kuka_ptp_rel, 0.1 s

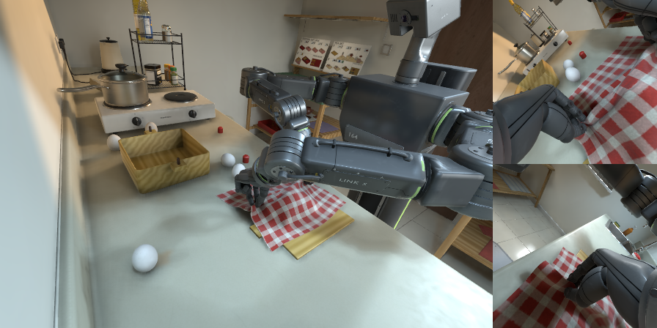R joints 93 38 -92 118 106 -54 -24, 387 0 40, 0 1 -100, -16 99 1, 0, tips 12 25 103, 19 37 104, 5 35 103, -9 34 53, -17 33 48. L joints 93 20 -93 69 121 -63 -51, 568 -8 39, 0 -1 -100, 4 100 -1, 0, tips 13 -24 104, 20 -36 104, 5 -36 104, -8 -34 52, -17 -33 47. Torso joints 659. Base. Camera 845 335 403, -50 -70 -52, -84 55 7

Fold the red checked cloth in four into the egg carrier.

R: PTP_REL {A1 0.25, A2 0.02, A3 0.45, A4 -0.14, A5 0.49, A6 -0.47, A7 -0.01}
L: PTP_REL {A1 0.25, A2 -0.07, A3 0.28, A4 -0.24, A5 0.06, A6 -0.47, A7 0.09}
L: SET_little({little_x -0.5, little_y 0.8, little_z -1.1})
